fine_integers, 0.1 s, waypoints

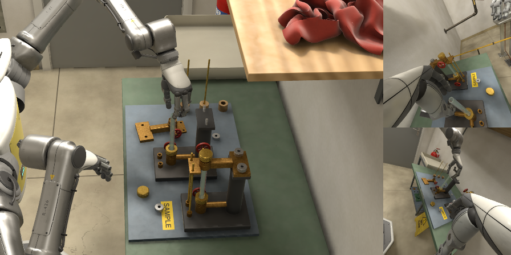R 313 -260 298, 0 0 -100, 79 61 0, 104, tips 9 -10 133, 25 112 135, 7 113 135, -11 113 131. L 583 49 261, -3 -4 -100, -46 89 -2, 32, tips 15 -27 135, 26 -74 136, 7 -75 135, -11 -43 71. Base. Camera 385 -1308 1472, 14 72 -68, 99 -14 5
31252,-26019,29762,-13917,-28160,7,10370,876,-1001,13306,2488,11227,13491,651,11269,13534,-1136,11310,13134,58315,4873,26146,7384,-30116,461,3195,1456,-2653,13466,2580,-7444,13591,694,-7491,13546,-1058,-4316,7102,0,0,0

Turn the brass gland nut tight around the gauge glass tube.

31275,-25988,29758,-14116,-28059,43,10370,877,-993,13308,2491,11222,13493,655,11266,13535,-1140,11305,13136,58375,4843,26525,7383,-30110,455,3255,1489,-2571,13471,2577,-7451,13589,691,-7465,13545,-1060,-4315,7113,37,60,-1
